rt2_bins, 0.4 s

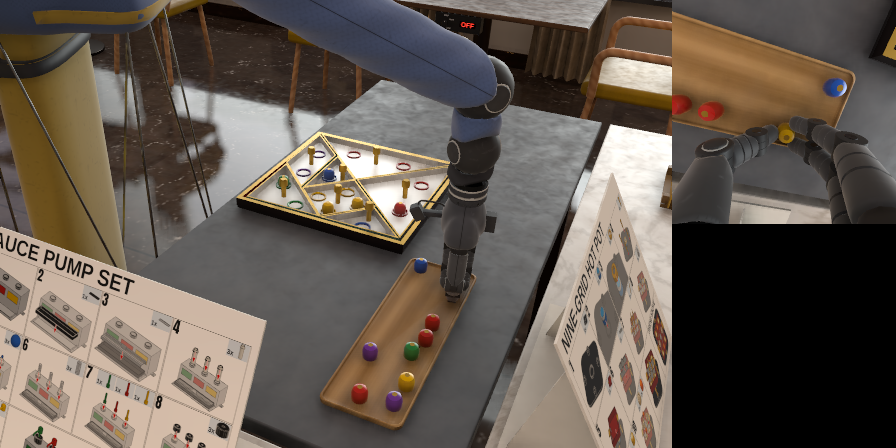R 760 -551 29, 1 5 -100, 18 98 5, 12, tips 0 -18 176, 15 16 178, -15 16 177. Base. Camera 590 -1496 737, -3 85 -53, 100 5 2

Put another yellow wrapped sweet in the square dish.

0 128 129 146 128 128 128 255 128 128 128 128 128 128 128 128 128 128 128 128
